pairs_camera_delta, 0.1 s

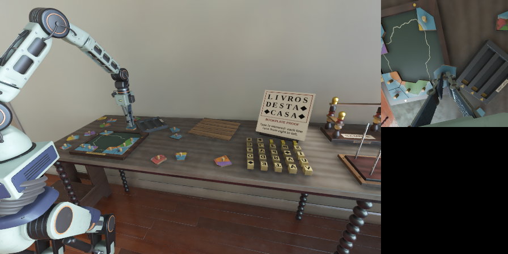R -357 -24 1071, 6 90 42, 21 -43 88, 11. Base. Camera 488, -7 -91 -42

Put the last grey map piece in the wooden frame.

position x=+19 y=+13 z=-19 rotation rx=-0.9 ry=-9.9 rz=-5.1 grip=-4 | base forward=+0 left=+0 turn_left=+0.0
